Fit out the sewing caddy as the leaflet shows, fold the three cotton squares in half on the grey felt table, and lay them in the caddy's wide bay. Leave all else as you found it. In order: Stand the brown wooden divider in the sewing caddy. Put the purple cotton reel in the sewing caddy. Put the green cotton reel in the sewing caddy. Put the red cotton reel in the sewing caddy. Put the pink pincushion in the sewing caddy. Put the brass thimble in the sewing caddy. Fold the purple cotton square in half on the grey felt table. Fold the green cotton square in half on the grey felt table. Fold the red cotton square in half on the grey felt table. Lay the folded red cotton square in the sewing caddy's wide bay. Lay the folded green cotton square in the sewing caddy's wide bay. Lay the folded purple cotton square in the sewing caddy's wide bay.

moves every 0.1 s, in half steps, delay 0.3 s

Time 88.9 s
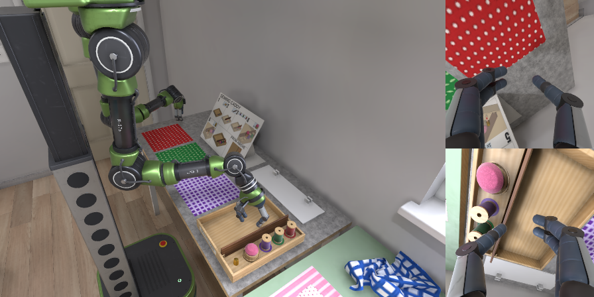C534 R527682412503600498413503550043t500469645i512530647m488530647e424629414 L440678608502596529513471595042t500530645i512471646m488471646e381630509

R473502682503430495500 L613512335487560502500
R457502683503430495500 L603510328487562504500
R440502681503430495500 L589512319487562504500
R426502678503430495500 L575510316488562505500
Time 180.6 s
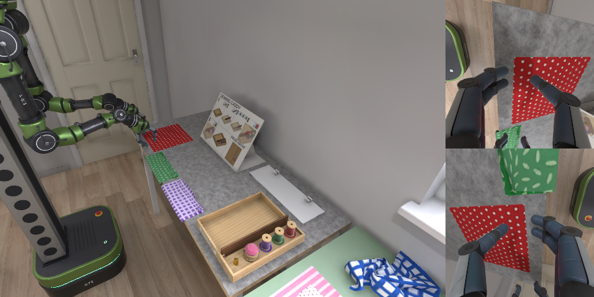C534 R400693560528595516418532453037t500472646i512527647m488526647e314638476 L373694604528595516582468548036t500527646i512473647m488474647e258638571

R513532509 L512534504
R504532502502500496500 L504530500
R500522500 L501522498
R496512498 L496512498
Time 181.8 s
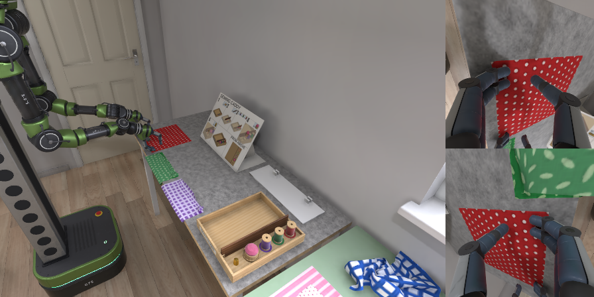C534 R404702562538590522422544455035t500473646i512524646m488524646e316638479 L378702606538590522578456545033t500527646i512476646m488477646e261638572

R464502479i500504501 L465502480i500495501
R467502481 L468502483m500495501
R476502485i500505501m500504501 L477502488500500500500
R485500490m500505501 L483500493i500495501m500494501
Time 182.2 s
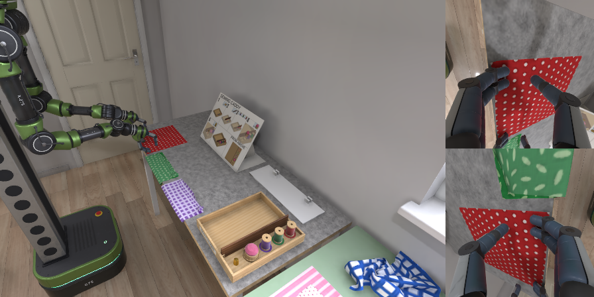C534 R399702559538590522422544455035t500473646i512525646m488525646e312638474 L373702603538590522578456545034t500527646i512475646m488475646e256638571

R490490493500500500500 L489490494
R488480492502500496500i500505501 L488482494502500496500i500495501
R474480484506500488500 L473480486508500488500
R460484477511502479500i500499500m500499500 L460486477513500480500i500501500m500501500
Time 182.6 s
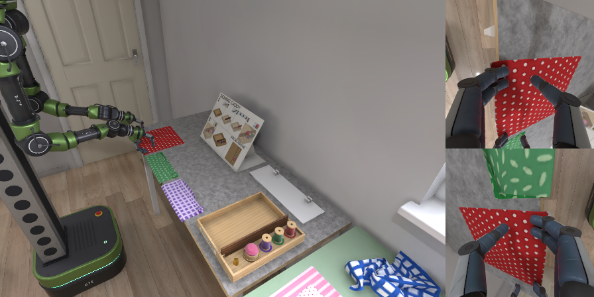C534 R395702557538590522422544455036t500473646i512525646m488525647e310638471 L370702601538590522578456545035t500527646i512474646m488474646e252637571

R452500471517500473500 L451500472517500473500i500503500m500503500
R455510474519500467500i500497499m500497499 L453510473519500467500i500503499m500504499
R461520480519498467500 L462520478519502467500
R471520487518498469500 L472520481516502470500
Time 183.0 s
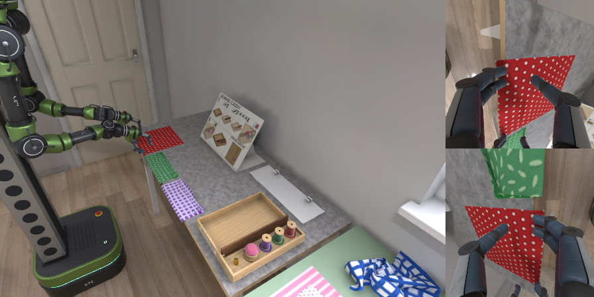C534 R391700555544586525425550458039t500472646i512529647m488529647e307637466 L366700599543586526575450543039t500527646i512471647m488471647e247637570

R480514494 L485514485512504477500
R489506499508498488500
R494502499
L499500497501500498500
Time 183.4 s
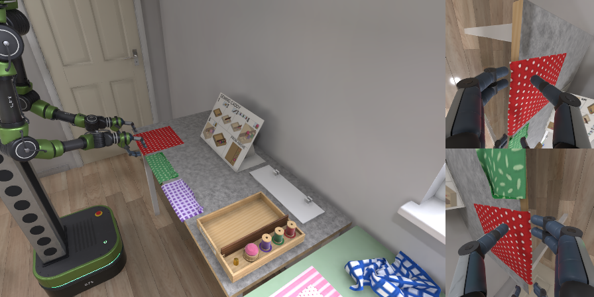C534 R386702551558575532435566463037t500473646i512526646m488526646e304636459 L360702596557575534565434537036t500527646i512474646m488474646e239636571

hold
hold
hold
hold
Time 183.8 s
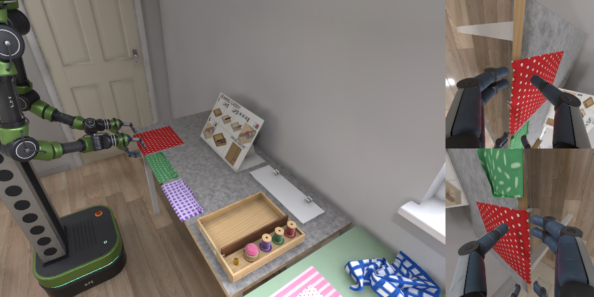C534 R385703551560572535437569464037t500473646i512526646m488526646e304636458 L359703595560572535563430535036t500527646i512474646m488474646e238635572

R500498500
L497498501
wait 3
R501512503503502495500 L500512504503498495500
R500522504506500489500 L502524505506500489500
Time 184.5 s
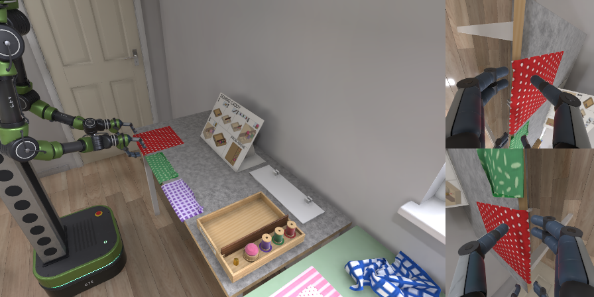C534 R385703551560572535437569464037t500473646i512526646m488526646e304636458 L359703595560572535563431535036t500527646i512474646m488474646e238635572

R503532506508500484500 L505532507507500486500
R507532508510500485500 L508532506508500484500
R512524511509500487500 L514524507506500488500
R516516513t500502500i500498500m500498500 L518516509505500491500t500498500i500502500m500502500
R519506512t500504499 L520506510t500496499
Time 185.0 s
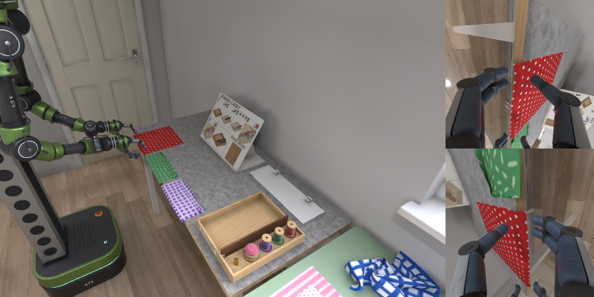C534 R386705552563569536440573466037t500473646i512526646m488526646e306636460 L360706596563569537560427534036t500527646i512474646m488474646e240636572

R516498508499500502500t500504500i500497500m500497500 L518498509500500500500t500496500i500503500m500503500
R511492506496500507500t500504499i500497500m500497500 L510494507496500507500t500496499
R505486503493500510500t500511497i500492498m500492498 L505488503494500512500t500490497i500508498m500508498
R501484498491500513500t500503500i500496500m500496500 L499484502492500516500t500497500i500504500m500504500
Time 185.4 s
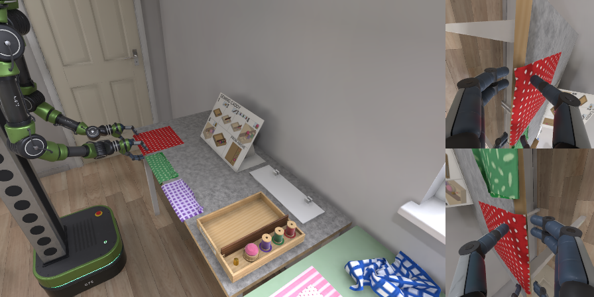C534 R388709554567564538445577469034t500474646i512525646m488525646e308637465 L363709598567564539555423532033t500525646i512475646m488475646e245637572

R498482499492500516500t500505499i500496499m500496499 L498482499492500516500t500499500i500501500m500501500
R498484499492500516500t500504499i500496499m500496499 L496482498492500516500t500492498i500506499m500506499
R497484501492500516500t500507498i500495499m500495499 L498484499490500515500t500497501i500503501m500503501
R498486499489500517500t500499501i500500501m500500501 L498486499490500515500i500503501m500503501
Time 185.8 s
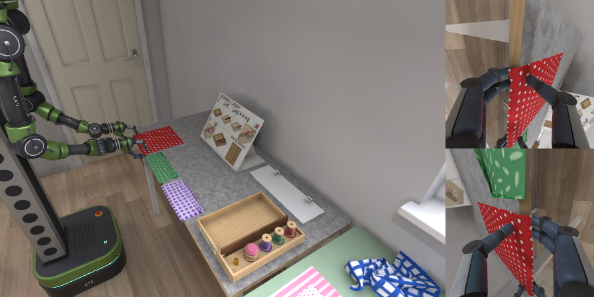C534 R390707554564568536441574467020t500482644i512519645m488520646e307637465 L364708599563568537559427534020t500518644i512480645m488481645e245637571

R498486499490498515500t500499503i500499502m500499502 L498486499490500515500t500501502i500502501m500502501
R498490499494498512500t500499502i500498501m500498501 L499490497t500497499i500503499m500503499
Rt500502500i500498500 Lt500491497i500507498m500507498
Rt500513495i500490497m500490497 Lt500499500i500501500m500501500
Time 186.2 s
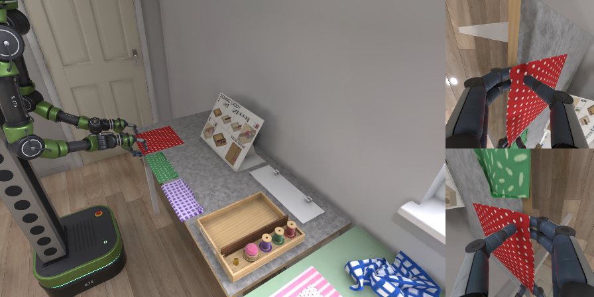C534 R389705554558575533435566463013t500486643i512516645m488516645e306637463 L364705599557575533565434538015t500515645i512483646m488483646e243636571

R498498499500500500500t500503499i500498499m500498499 Lt500497499i500503499m500503499
Rt500506497i500495498m500495498 L498498499t500505502i500498501m500498501
Rt500493503i500503502m500503502 Li500499501
hold
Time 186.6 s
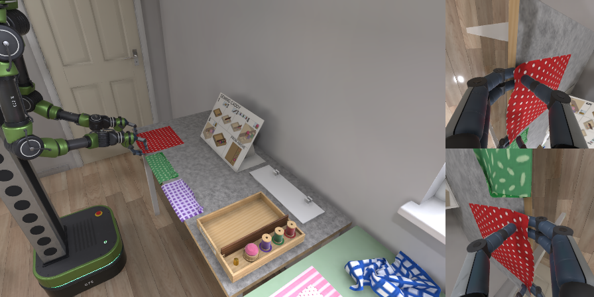C534 R389704554553579531432561461008t500488644i512513646m488513646e306637463 L363704598553579531568438539005t500510644i512488645m488488645e243636571

Ri500503502m500503502
Rm500501500
hold
Rt500503500i500496500m500495500 Lt500497500i500503500m500503500
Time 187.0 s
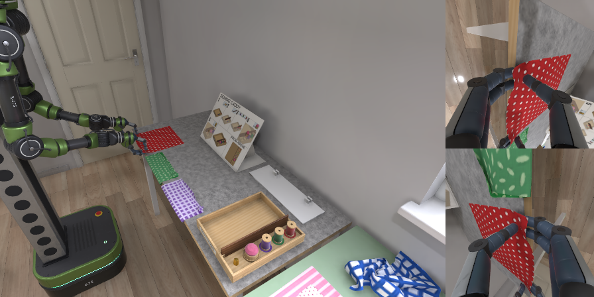C534 R389704554553579531432562461009t500487645i512513646m488513647e306636463 L363704598553579531568438540011t500514645i512486646m488486646e243636571

Rt500505500i500494500 Lt500495500i500505500m500504500
Rt500505500m500494500 Lt500495500i500505500m500504500
Rt500505500i500493499m500499499 Lt500495500i500500499m500505500
Rt500505500i500498499 Lt500495500i500499499m500505500
Rt500505500 Lt500495500m500500499
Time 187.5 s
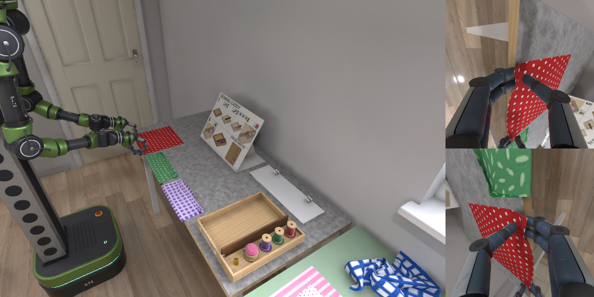C534 R389704554553579531432562461006t500489646i512512648m488512648e306636463 L363704598553579531568438540006t500511646i512488647m488489646e243636571

R500498500t500505500 L500498500t500495500m500500499
R493490496t500505500 L495490497t500495500
R486480493499500502500t500501500i500496499m500499500 L487480491499502502500t500500499m500503499
R478468486497500505500t500500499i500496499m500498500 L480468487496502507500t500501499i500501500m500503500
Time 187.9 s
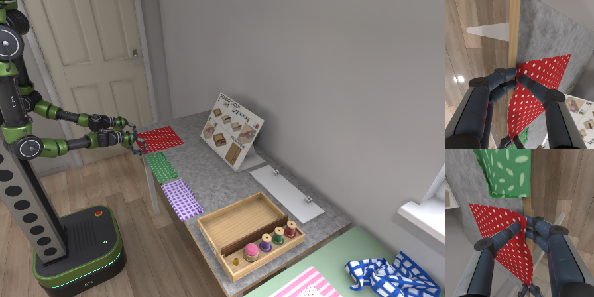C534 R389704554553579531432562461000t500494646i512511648m488511646e306636463 L363704598553579531568438540000t500506646i512488646m488490647e243636571

R473460483492500512500i500496499m500497500 L474460484494500512500m500503500
R473458483489500517500 L474456484491500518500
R475460487488500519500 L474458484490500520500
R480470490492500516500 L481470488492500516500t500499500
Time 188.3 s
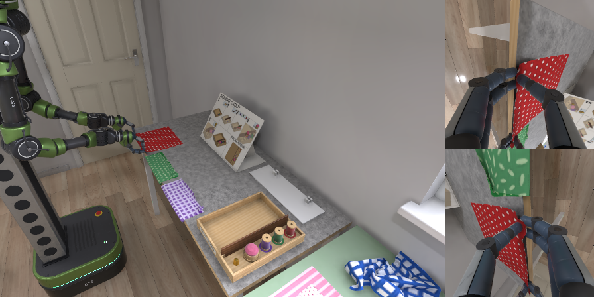C534 R387701553552580530431560460000t500496645i512509647m488511647e305636461 L361701597552580530570440540000t500504645i512488646m488491646e240636571

hold
hold
hold
hold
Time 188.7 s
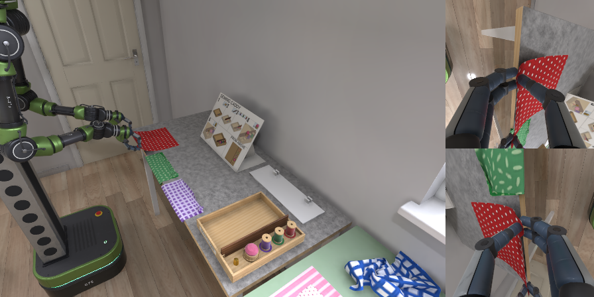C534 R383695551544586525425551458000t500495645i512508647m488509647e303635457 L358695595544586526575449543000t500504645i512489646m488492646e237635571

hold
hold
R488486494494500508500 L488484494495500509500
R478472486490500515500 L477470488490500515500
R464454479484500526500 L464454479484500526500
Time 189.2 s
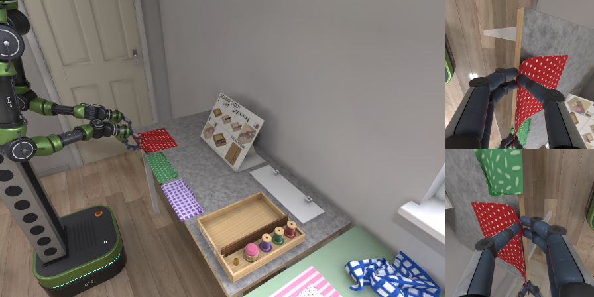C534 R383695551543587525425550457000t500495645i512508647m488509647e303635457 L357695595543587525575450543000t500504645i512489646m488492646e236635571

R455444474482500531500 L453444473482500531500
R449440472479498536500 L449438469480500535500
R449440472479498536500 L449438469479502536500
R454446476481498533500 L454446472481502533500
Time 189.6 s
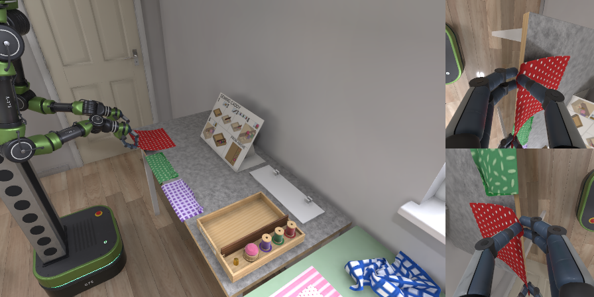C534 R379691548536591520421541455000t500495645i512508647m488509647e302635456 L354691593535591521579459546000t500504645i512489646m488492646e235635571

R461454480483498527500 L463454476483502527500
R475470487 L474470484
R489484494494500511500 L488484492493500510500
R511496506496500507500 L511496506496500507500
